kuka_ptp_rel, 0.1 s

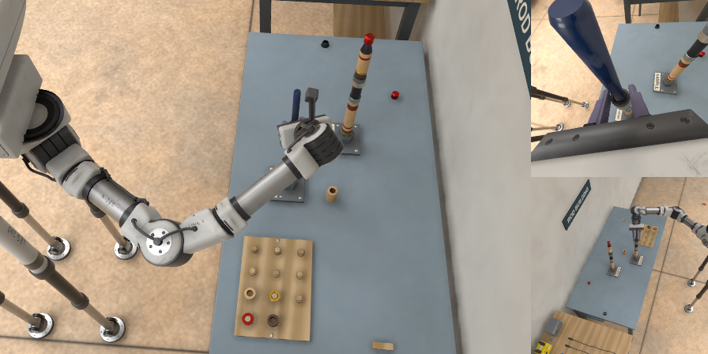R joints 43 86 -69 80 -54 91 -64, 779 97 302, -20 71 -68, 96 29 1, 32. Torso joints 586. Base. Camera 725 -598 1267, -1 49 -87, 100 2 0

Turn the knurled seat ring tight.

PTP_REL {A1 3.40, A2 0.41, A3 -1.00, A4 5.91, A5 -3.26, A6 -6.67, A7 8.65}
GRIP(28.2)
